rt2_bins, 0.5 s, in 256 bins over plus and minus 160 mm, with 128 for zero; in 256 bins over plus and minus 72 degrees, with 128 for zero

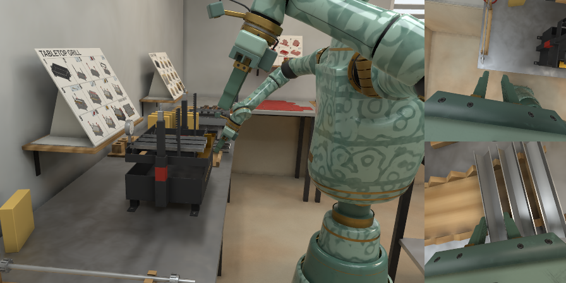R 481 -482 26, 50 -1 -86, 0 -100 1, 36. L 397 431 389, 39 2 -92, -10 -99 -7, 28. Base. Camera 365 1053 484, 9 -96 -27, -99 -10 3

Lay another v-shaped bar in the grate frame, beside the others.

0 129 137 169 128 128 128 254 128 128 128 128 128 128 189 128 128 128
